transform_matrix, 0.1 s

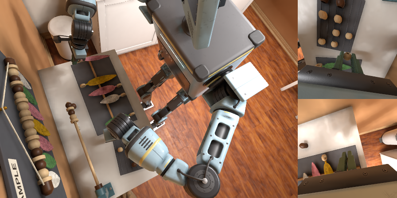R 469 -278 83, 31 -2 -95, -14 -99 -2, 5. L 462 152 74, 3 0 -100, 97 -25 2, 23. Base. Camera 549 265 919, -34 -22 -92, -84 51 19
right matrix: 0.940 -0.138 0.311 0.469 -0.137 -0.990 -0.025 -0.278 0.312 -0.019 -0.950 0.083; gripper: 0.005
left matrix: 0.250 0.968 0.025 0.462 0.968 -0.250 0.004 0.152 0.010 0.023 -1.000 0.074; gripper: 0.023
base: 0.000 0.000 0.000

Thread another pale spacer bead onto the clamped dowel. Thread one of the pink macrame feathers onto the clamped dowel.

right matrix: 0.896 -0.117 0.429 0.472 -0.116 -0.993 -0.029 -0.262 0.429 -0.024 -0.903 0.127; gripper: 0.000
left matrix: 0.220 0.965 0.143 0.467 0.975 -0.220 -0.013 0.112 0.019 0.143 -0.990 0.107; gripper: 0.000
